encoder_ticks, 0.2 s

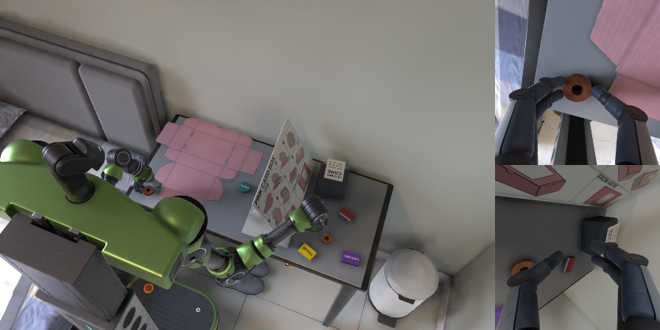R joints 40 14 105 0 -109 -50, 535 -513 126, 72 4 -69, 67 20 71, 39, tips 0 -29 145, 12 28 147, -12 28 147. L joints 5 -10 118 40 -96 109, 409 177 26, 1 0 -100, 27 -96 0, 39, tips 0 30 146, 12 -25 147, -12 -27 147. Torso joints 567. Base. Camera -295 -551 1633, 51 20 -84, 38 -92 1
2502,2202,3239,2047,805,1482,39,0,-29,145,12,28,147,-12,28,147,2102,1932,3387,2498,955,3291,39,0,30,146,12,-25,147,-12,-27,147,567,0,0,2048

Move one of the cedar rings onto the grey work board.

2502,2202,3240,2047,805,1482,40,0,-29,145,12,28,147,-12,28,147,2101,1933,3394,2495,947,3298,36,0,29,146,12,-26,147,-12,-22,147,566,0,0,2048
